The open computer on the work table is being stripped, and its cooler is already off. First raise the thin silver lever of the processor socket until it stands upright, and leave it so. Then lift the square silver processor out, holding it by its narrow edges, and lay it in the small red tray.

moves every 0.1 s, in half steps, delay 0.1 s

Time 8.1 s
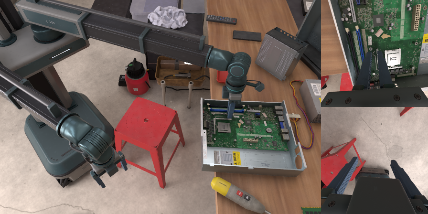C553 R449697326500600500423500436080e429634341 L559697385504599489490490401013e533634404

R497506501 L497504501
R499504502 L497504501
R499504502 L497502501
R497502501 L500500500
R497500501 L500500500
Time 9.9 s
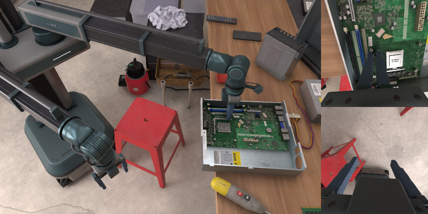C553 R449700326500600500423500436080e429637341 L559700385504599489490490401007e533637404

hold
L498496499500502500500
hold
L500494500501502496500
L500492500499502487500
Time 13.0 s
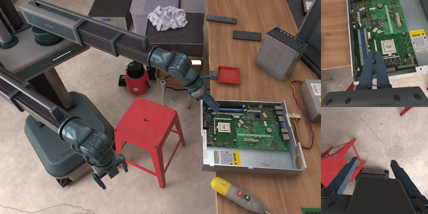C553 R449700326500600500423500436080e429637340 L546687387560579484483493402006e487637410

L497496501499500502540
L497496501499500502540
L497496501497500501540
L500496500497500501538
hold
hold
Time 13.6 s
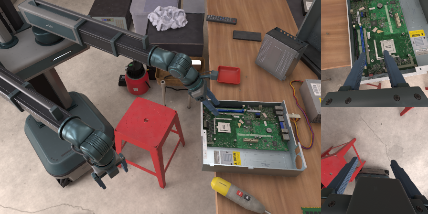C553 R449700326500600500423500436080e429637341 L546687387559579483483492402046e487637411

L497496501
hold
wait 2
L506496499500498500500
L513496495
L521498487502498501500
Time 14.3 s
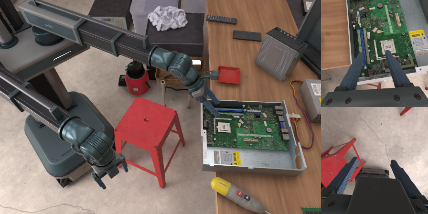C553 R449700326500600500423500436080e429637341 L547687386559579484483492402051e488637410

L524500482503496502500
L522504474506496506500
L517508468507496507500
L510510463508496510500
L502512461508496513500
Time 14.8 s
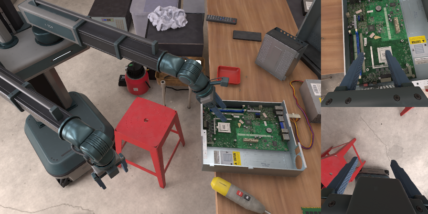C553 R449700326500600500423500436080e429637341 L553689381556582489487495401051e496637402

L495514468509496516500
L490516476509496518500
L486518488507496522500
L482518498508498524500
L483516503507498526500
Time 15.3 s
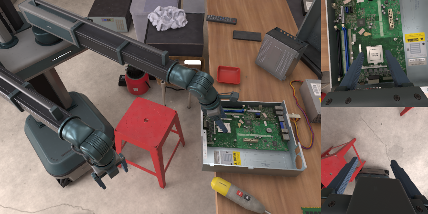C553 R449700326500600500423500436080e429637341 L552694373543590497491501400051e504637390

L483514503507498526500
L484512502505500528500
L487510501503500528500
L492506502504500527500
L496502502503500524500
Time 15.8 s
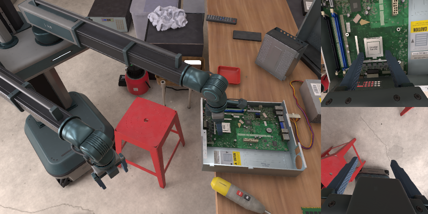C553 R449700326500600500423500436080e429637341 L548699373519598502491504401051e515637387

L497498501502500516500
hold
hold
hold
L500494500500500500497
hold
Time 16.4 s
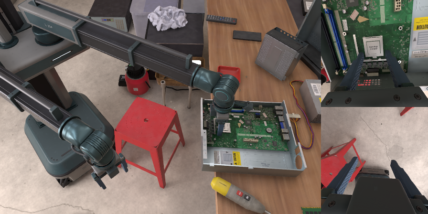C553 R449700326500600500423500436080e429637341 L547700374508600504490505401051e521637385

hold
L497494501
hold
L497494501500500500497
hold
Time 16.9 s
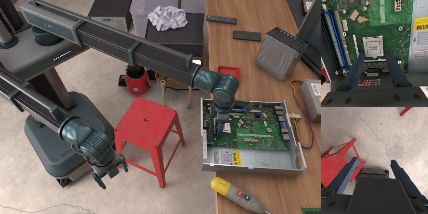C553 R449700326500600500423500436080e429637341 L548700374508600504490505401048e521637385

L497494501500500500497
hold
L498494499500500500497
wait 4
L500494500497500493500
L500492500496500488500
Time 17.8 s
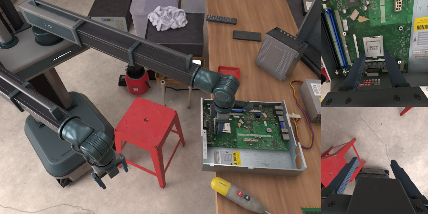C553 R449700326500600500423500436080e429637341 L547700374507600504490505401044e521637385

L497490501498500484500
L497488501500500483500
L497486501498500482500
L500484500497500479500
L500482500498500477500
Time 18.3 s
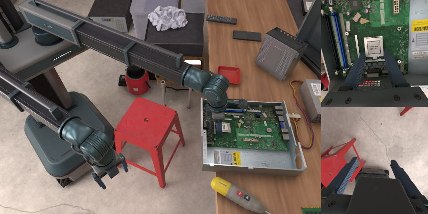C553 R449700326500600500423500436080e429637341 L548699374522598502491504400044e513637387

L500480500498500477500
L503478499496500478500
L506476499496500478500
L510476499497500479500
L513476499498498482500
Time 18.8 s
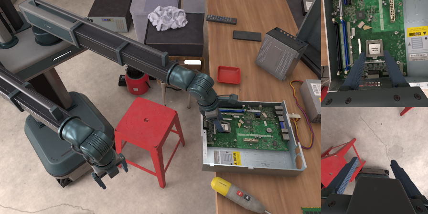C553 R449700326500600500423500436080e429637341 L549695373542591500491504400043e502637389

L518478498498498484500
L521480497498500484500
L526482498499500487500
L526486498498500492500
L527490496499500494500
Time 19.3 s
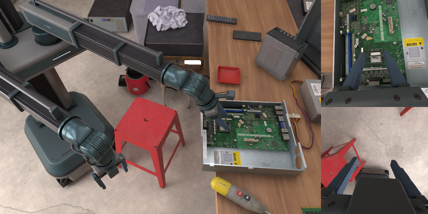C553 R449700326500600500423500436080e429637341 L554690373555584499492504400044e499637389

L526494498
L523496498
L518498498
L510498499
hold
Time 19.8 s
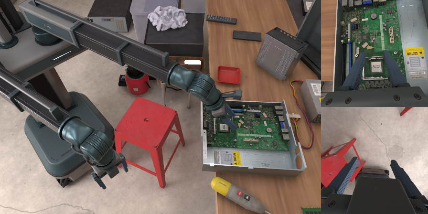C553 R449700326500600500423500436080e429637340 L560689372557582498492503400044e504637388

hold
L499496502500500500507
hold
hold
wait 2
L497496501
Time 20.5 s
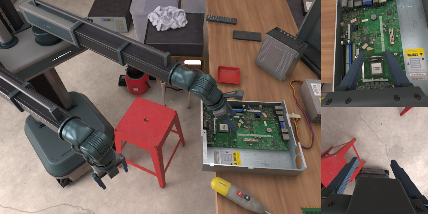C553 R449700326500600500423500436080e429637341 L561689372557582498492503400051e504637389

hold
L492496502
L484498502501500503500
L477504502499500509500
L474512502500500514500
L476516503499502519500
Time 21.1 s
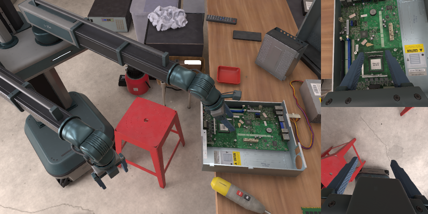C553 R449700326500600500423500436080e429637341 L557691373553585498492503400051e503637389

L476520503499502523500
L479522503498502528500
L482520502498502528500
L487510501499502519500
L494500501
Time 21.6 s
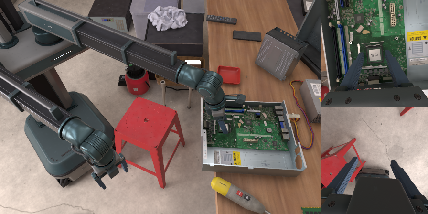C553 R449700326500600500423500436080e429637341 L552697373533594496490500401051e510637390

hold
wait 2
L497498501501498503485
L497500501500498507500
L497502501501498510500
L497502501501500510500
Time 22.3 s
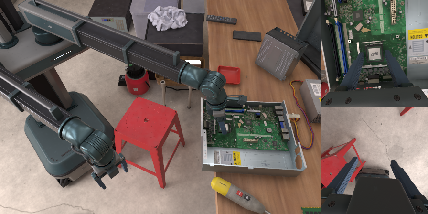C553 R449700326500600500423500436080e429637341 L552698373529596497490500400051e512637390

L498500499501500510500
L497500501501500510500
L497498501502500508500
L497498501501500506500
hold
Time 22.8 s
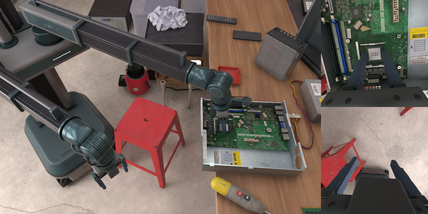C553 R449700326500600500423500436080e429637341 L552699373520598498491500400036e518637389

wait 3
L499494502500500500497
hold
hold
L498494499
L498494499500500500497
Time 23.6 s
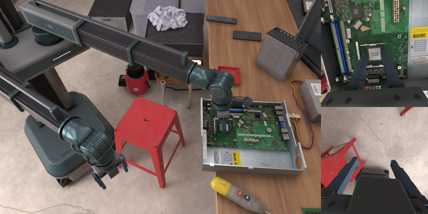C553 R449700326500600500423500436080e429637341 L552699373519598498491500400033e518637389

hold
L497494501500500500497
hold
hold
hold
R497492501 L499490502
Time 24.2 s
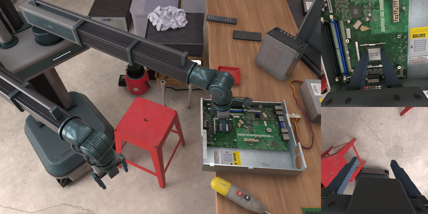C553 R449700326500600500423500436080e429637341 L552699373519598498491500400028e518637389

R497480501e500484500 L499480502e501484498
R499464502e500470500 L497464501e501470498
R499450502e501460498 L497450501e498460499
R497440501e501456498 L498438499e496456499
R497438501e501456498 L500438500e496456499
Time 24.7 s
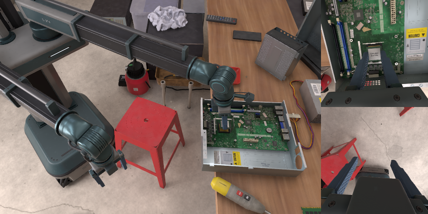C553 R449693326500600500423500436080e429631341 L552692373519598498491500400028e518631389

R498438499e501456498 L497438501e497456498
R500438500e501456498 L497438501e498456499
R499438502e501456498 L497438501e498456499
R497442501e500456500 L500442500e501456498
R497452501e500456500 L500452500e507456497
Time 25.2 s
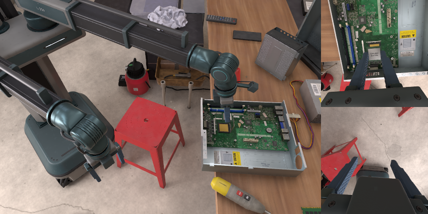C553 R449681326500600500423500436080e429619341 L552679373520598498491500400028e518619389

R497470501e501474498 L499468502e506474499
hold
L497498501
hold
hold
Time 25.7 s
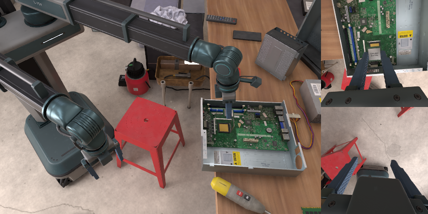C553 R449676326500600500423500436080e429613341 L552675373519598498491500400028e518613389

L500494517
L505494535
L512494561500502500500
L516494581
L520494596500502500500
L523494602
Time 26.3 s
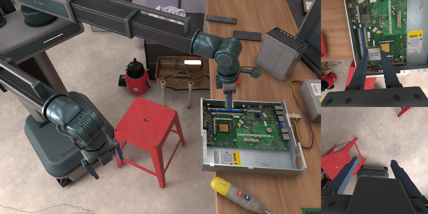C553 R449676326500600500423500436080e429613341 L555675385519598498490500401028e520613400

L523494605501502498500
L521494605
L521494605500502500500
L521496605500504500500
L522496607
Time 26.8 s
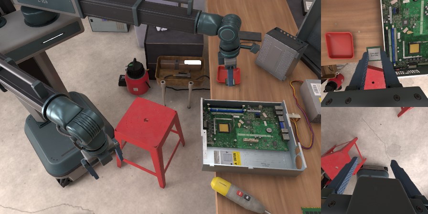C553 R449676326500600500423500436080e429613341 L561675413519598497488500401028e525613424

L522494604
L518494592501502498500
L513494577
L509496554
L506496533
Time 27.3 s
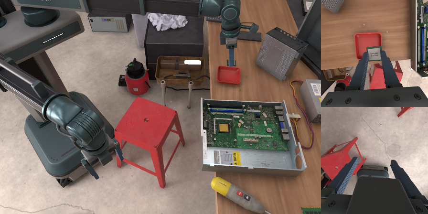C553 R449676326500600500423500436080e429613341 L567675439520598497486500401028e530613447

L502494516
L498494506
hold
hold
R497500501 L497498501500502500500
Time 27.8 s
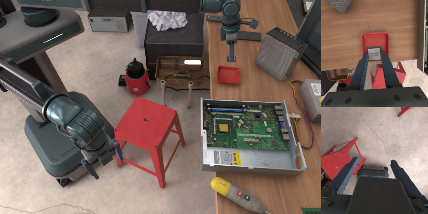C553 R449676326500600500423500436080e429613341 L568675444520598497486500401028e530613451

R497510501e501514498 L497510501e504514501
R498528499e501530498 L497526501e504530501
R498542499e501542498 L498542499e506542499
R497554501e500546500 L498552499e508546498
R497554501e500544500 L498552499500500500500e508544498
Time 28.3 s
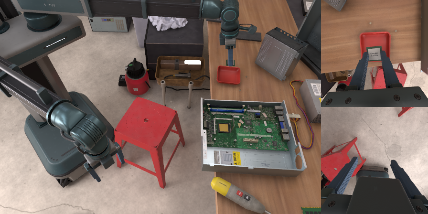C553 R449683326500600500423500436080e429619340 L568682444519598497485500401028e531619451

R499554502e500544500 L497552501e506544499
R499552502e501544498 L497550501e503544499
R497552501e500544500 L497550501e502544501
R498544499e501544498 L497542501e500544500
R498530499e501534498 L499528502e497534501
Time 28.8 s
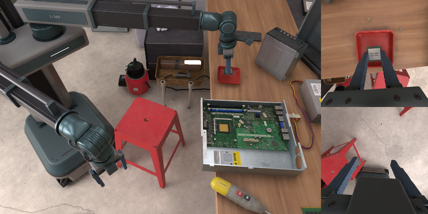C553 R449696326500600500423500436080e429632341 L568695444518598497485500401028e531632451

hold
hold
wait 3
R497498501 L498496499
L498498499
R497500501 L497500501
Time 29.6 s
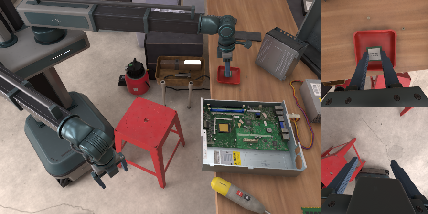C553 R449699326500600500423500436080e429636341 L568698444519598497485500401028e531636451

R497502501 L497502501
R497504501 L497504501
R498504499 L498504499
R500506500 L497504501
R499506502 L497504501
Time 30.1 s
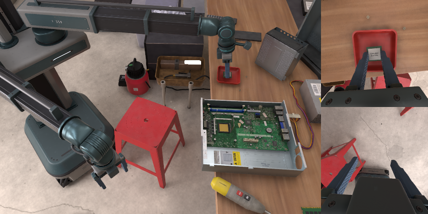C553 R449701326500600500423500436080e429638341 L568699444519598497485500401028e531638451

R497504501 L497504501
R497502501 L498502499
R498502499 L498500499
L497498501
R497498501 L497498501
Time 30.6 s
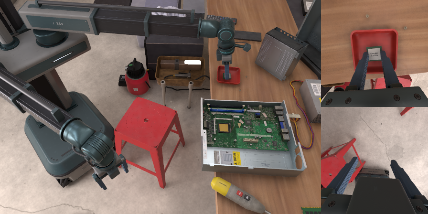C553 R449703326500600500423500436080e429640341 L568702444519598497485500401028e531640451

hold
hold
L499494502500500500512
hold
hold
hold
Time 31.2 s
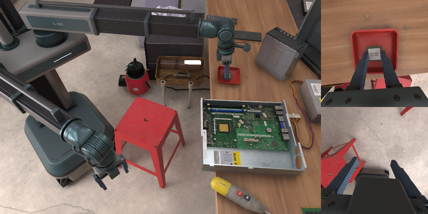C553 R449703326500600500423500436080e429640341 L568702444519598497485500401028e531640451

hold
hold
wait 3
R498486499e500490500 L498486499e501490498
R498472499e500474500 L498470499e501474498
R497454501e500462500 L497454501e498462499
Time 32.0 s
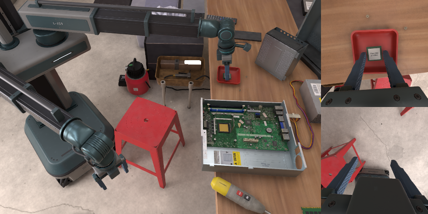C553 R449702326500600500423500436080e429639341 L568701444519598497485500401040e531639451

R497444501e500456500 L497442501e494456501
R497438501e500456500 L497436501e494456501
R497440501e500456500 L497438501e496456499
R497438501e500456500 L497438501e498456499
R500438500e500456500 L497438501e500456500
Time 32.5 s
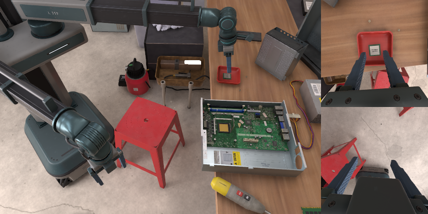C553 R449689326500600500423500436080e429628341 L568688444520598497485500401040e530628451

R500440500e501456498 L497440501e500456500
R497446501e500456500 L498446499e503456499
R497456501e500460500 L498456499e508460498
L497474501
R497492501
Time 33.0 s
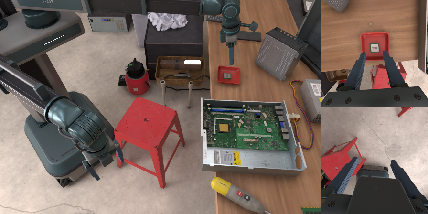C553 R449678326500600500423500436080e429615341 L568677444519598497485500401040e531615451

hold
hold
hold
L497494483499498497497
L496492463499498494500
L494490441498498489500
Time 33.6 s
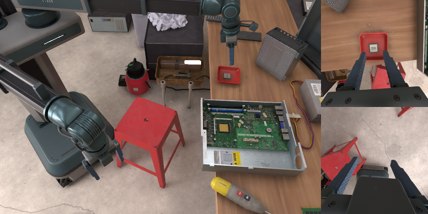C553 R449678326500600500423500436080e429615341 L568677441520598497486500401040e530615450

L493488421498500484500
L492486405498498482500
L491484395498498482497
L491482392498498482500
L492480393496498481500
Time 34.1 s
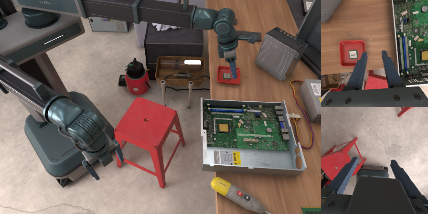C553 R449678326500600500423500436080e429615341 L566674417534594496487501401034e522615432

L492478393496498481500
L492476393497498479500
L491476392499498480500
L491476395498498482500
L493476406497498483500
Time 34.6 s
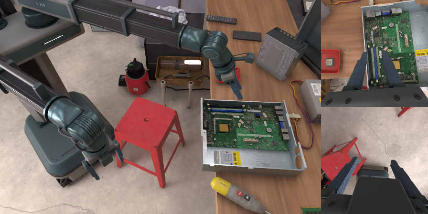C553 R449678326500600500423500436080e429615341 L564669388550586495490501401034e512615407

L494478423497498486500
L494482445498500489500
L496488466
L497492486499500497500
L498494496
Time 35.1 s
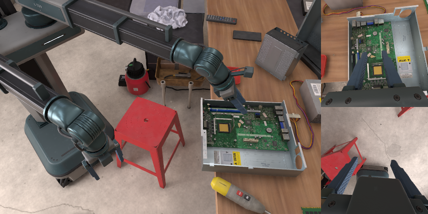C553 R449678326500600500423500436080e429615341 L564666372558581494491500400034e506615391

hold
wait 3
R499506502e501510498 L497504501e500510500
R499520502e501524498 L497520501e501524498
R500538500e501538498 L499536502e504538498
R498548499e501544498 L500548500e507544497
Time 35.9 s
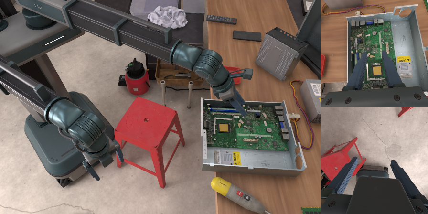C553 R449680326500600500423500436080e429617341 L563668372558581495491500400034e506617390

R497554501e500546500 L497552501e508546498
R497554501e500544500 L497550501e506544499
R497552501e500544500 L499546502e503544499
R499552502e501544498 L499546502e501544498
R499546502e501544498 L497538501e496544499
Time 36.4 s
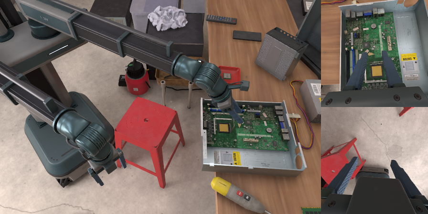C553 R449693326500600500423500436080e429630341 L564682372557582495491500400034e507630390

R499530502e501536498 L497524501e493536500
R498512499
hold
R497494501
hold
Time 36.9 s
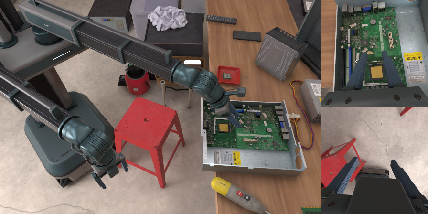C553 R449700326500600500423500436080e429637341 L563688372559581495491500400034e506637390

hold
L488496499
L480496501
L474494502
L473496504
